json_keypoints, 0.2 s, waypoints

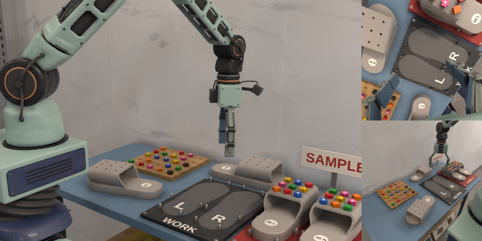R 466 -262 170, -2 0 -100, -76 -64 2, 114. Base. Camera -497 -849 536, 76 60 -25, 61 -79 -1
{"arm": {"points": [468.6, -261.7, 289.6, 517.4, -218.5, 168.6, 415.0, -304.8, 170.6]}, "base": [0.0, 0.0, 0.000]}

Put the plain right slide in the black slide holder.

{"arm": {"points": [512.6, -262.6, 276.2, 568.6, -228.2, 155.5, 454.0, -297.5, 156.9]}, "base": [-0.3, 0.3, 0.000]}
